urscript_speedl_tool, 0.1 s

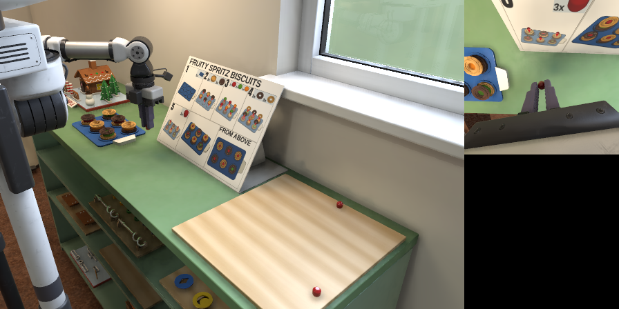R -257 461 1085, 0 100 0, 82 0 -57, 13. Camera 560, 0 46 89, 100 0 0

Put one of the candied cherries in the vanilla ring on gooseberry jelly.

speedl(in_tool([0.084, -0.232, 0.003, 0.00, -0.07, -0.29]), a=5)
rq_move(228)
